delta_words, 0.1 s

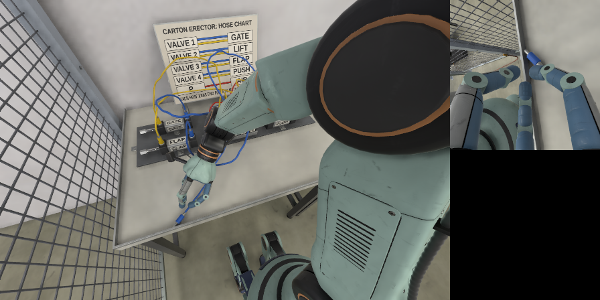R -115 480 171, -42 69 -59, 37 72 59, 15, tips 0 -16 147, 13 8 146, -13 8 147. Base. Head -17 53. Camera 553, 0 80 60, 100 0 0

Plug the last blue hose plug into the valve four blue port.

R left 10 down 27 near 8 tipnear 1 cw 1 tipright 1t500500500i500500500m500500500 B500500500
